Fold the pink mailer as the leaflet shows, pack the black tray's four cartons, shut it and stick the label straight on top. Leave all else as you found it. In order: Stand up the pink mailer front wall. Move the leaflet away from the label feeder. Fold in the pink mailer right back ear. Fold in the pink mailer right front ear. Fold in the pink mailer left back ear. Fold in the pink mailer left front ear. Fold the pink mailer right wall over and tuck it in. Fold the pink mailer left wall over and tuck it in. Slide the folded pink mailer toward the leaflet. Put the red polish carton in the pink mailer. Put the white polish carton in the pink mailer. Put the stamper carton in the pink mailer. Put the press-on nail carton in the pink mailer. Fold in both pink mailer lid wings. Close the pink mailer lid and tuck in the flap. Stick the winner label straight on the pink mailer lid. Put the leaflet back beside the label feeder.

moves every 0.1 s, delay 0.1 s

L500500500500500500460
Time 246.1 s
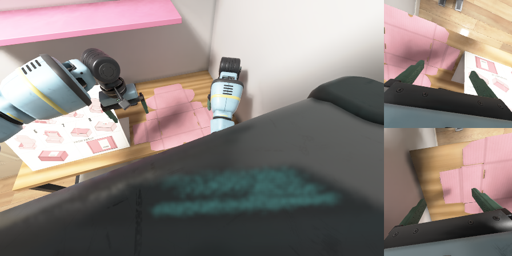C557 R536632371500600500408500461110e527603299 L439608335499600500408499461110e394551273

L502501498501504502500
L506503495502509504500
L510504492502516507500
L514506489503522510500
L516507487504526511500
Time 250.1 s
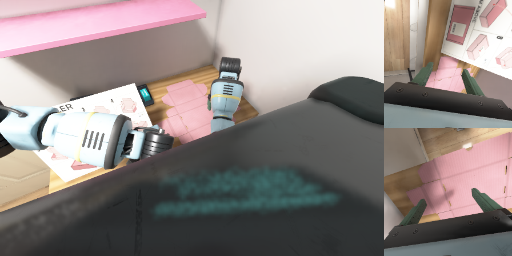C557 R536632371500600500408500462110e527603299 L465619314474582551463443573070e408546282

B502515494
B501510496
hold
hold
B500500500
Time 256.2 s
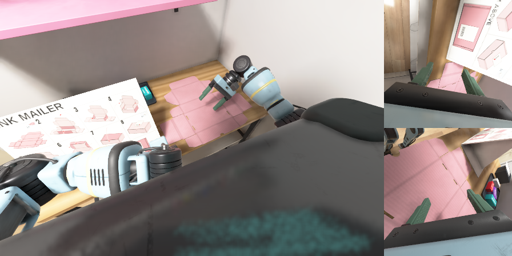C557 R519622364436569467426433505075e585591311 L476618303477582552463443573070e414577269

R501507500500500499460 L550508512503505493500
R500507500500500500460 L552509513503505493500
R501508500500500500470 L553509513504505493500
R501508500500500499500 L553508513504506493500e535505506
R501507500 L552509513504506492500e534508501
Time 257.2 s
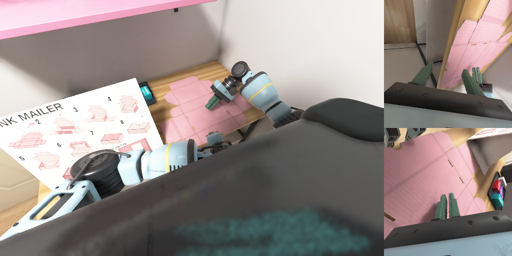C557 R519629364437570467425435505007e585592311 L525626315504578563462443573070e446584273

hold
hold
L500500500
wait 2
R500511501 L498506504
R500521501 L497513507
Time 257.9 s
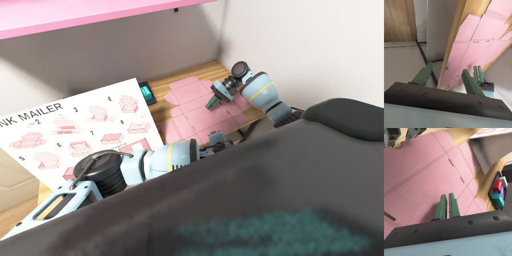C557 R519629364437571468424435505007e584593311 L525626316505577563462443573070e446584272

R500524501 L496517509
R501520499500500500500 L495517510
R503516491 L495517510500500499500
R506515483 L495517511
R508515474 L496516511
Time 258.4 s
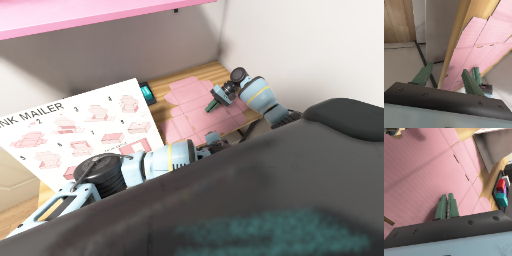C557 R520635364435570470426433504004e585595308 L523635321505577563462443573070e445587271

R509515470 L497513508
R506515475 L498507504
hold
L500500501
hold
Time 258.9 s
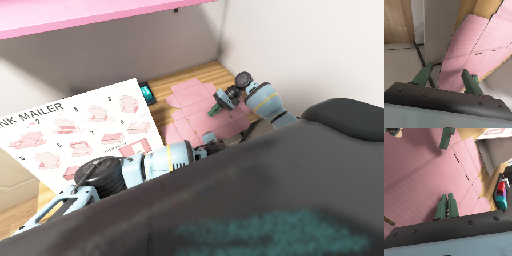C557 R522635358435570471426433503004e591597304 L521640323505577563462443573070e445588270

hold
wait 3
L501498501
hold
hold
hold
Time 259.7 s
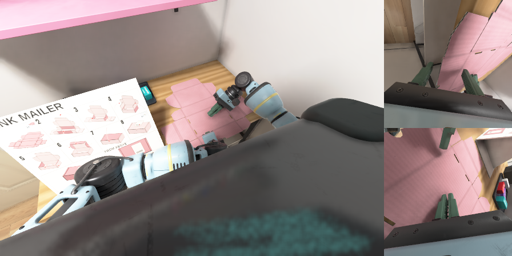C557 R522635358435570471426433503004e590597304 L522640324505577563462443573070e445588270

R501513489 L498491505500501500500
R502512489 L496481509e494488508
L496475510500501500500e494484510
L496474510500501500460
L492483516497500498460
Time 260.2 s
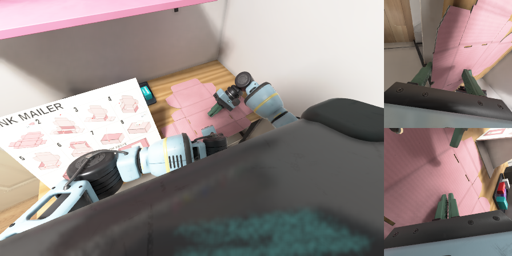C557 R522635358435570471426433503005e591597304 L520630326507578562463444575065e442582274

L489497521493499496460
L491505517489499495472
L495507510488499494500
L496507507489499494500
L496508507488500494486
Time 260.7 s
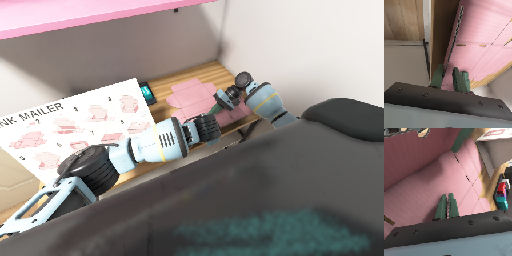C557 R522635357435570470426433504005e590597304 L518631332515588545458464583023e440581274

L497507505488500494500
L497506505488499494500
L497507504488499495500
L498506503488499495500
R501512492 L499505501489500495500
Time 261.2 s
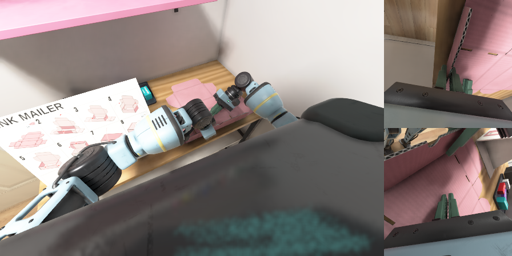C557 R522635357435570470426433504005e590597304 L518633332526594523455491589008e441581274

L499504500491500495500
L499503500
L499502501498499499500
hold
hold
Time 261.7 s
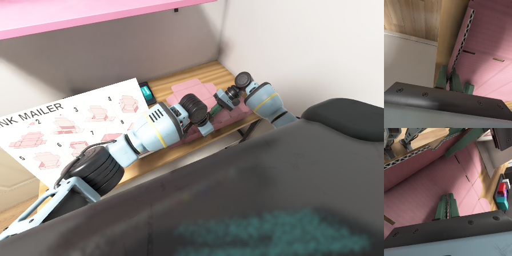C557 R522635357435570470426433504005e591597304 L518633332531594515455500589008e442582274

R501505492 L499502501500500501497
R501499492
R500492494 L499501501500500500497
R499487496497499499534
R497484501495502499500 L501502496
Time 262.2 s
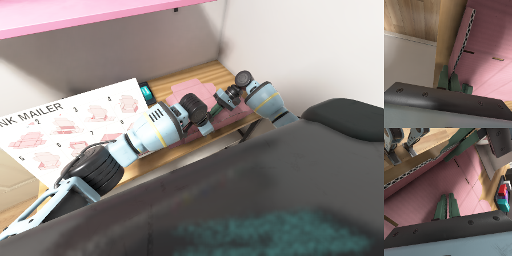C557 R522631355437570467424435505009e591596304 L517633332530594515455500590003e442581274

R495486503490504498500 L504502491499499500504
R491484505484506498500 L506502486
R488480507480508498500 L507502483e496503498
R488479507479509498500 L508502480
R487478507478509497500 L509502478499500500500
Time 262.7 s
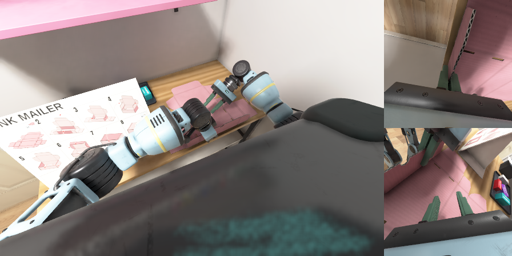C557 R517621358435561455425443533041e583592311 L521633325530594516454499589003e441583273

R485479505478509497500 L510501478
R481481501478509497500e484490511 L510501478
R477484497478509497500e489492508 L510502478499499499500
R474485494479509498500 L510502478
R471488489478509498500 L510501479
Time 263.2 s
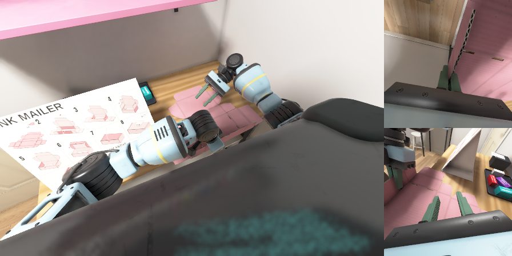C557 R506610358429543445431469565041e574588317 L526633313529594516453499588003e441587271

R468490486478509498500 L508501479
R467490485478509498500 L504502479
R467489485478508497500 L499502479499499499500
R466490485478508497500 L492501483
R466490486478509498500 L486501487
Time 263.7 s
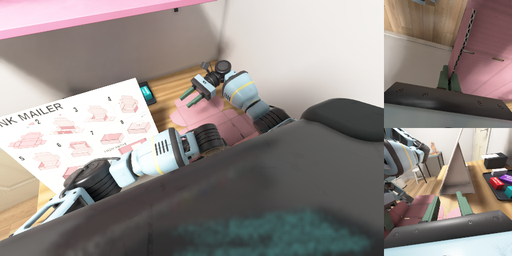C557 R488604350421523443442504581041e566594313 L526633302529594516453500588003e438590268

R467490486478509498500 L483501490
R467490485478509498500 L482501490
R467490485479508498500 L482501491
R468490485479508498500 L483501492
R475492489483507498500 L486501494500499500500e486499496
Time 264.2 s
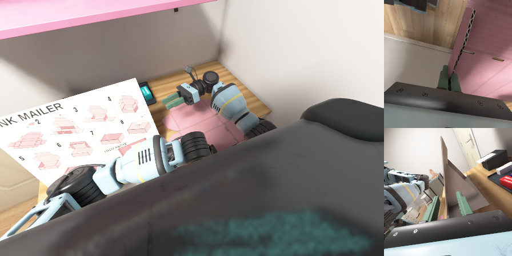C557 R469598342413504450456540580041e560602305 L517633296530594516453500588003e428592264

R482495492487505498500 L490501495
R490498496 L495501498
R497501498498501500500
hold
hold
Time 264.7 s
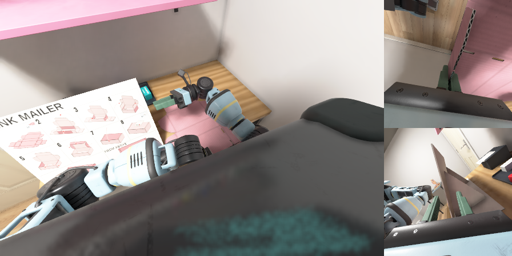C557 R464597339411500454461550577041e558604302 L514634295529594516452500588003e425592264

hold
R494501494500500500483
R487501488
R481501486
R479501488
